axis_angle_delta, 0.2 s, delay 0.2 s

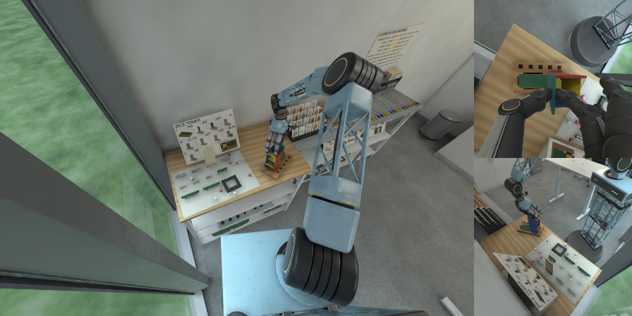R 745 -140 230, -26 -9 -96, -70 71 12, 0, tips 0 -12 175, 30 95 176, 0 10 177, -30 94 176. Camera 14 196 1087, 60 -6 -80, -10 -100 0

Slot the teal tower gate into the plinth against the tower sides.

position: -0.1 0.1 -1.0; rotation: 0.45 0.80 0.41 0.1; thumb: 0.0 2.7 -1.5; index: 0.0 0.1 -0.1; middle: 0.0 -4.2 -2.8; ring: 0.0 0.0 0.0
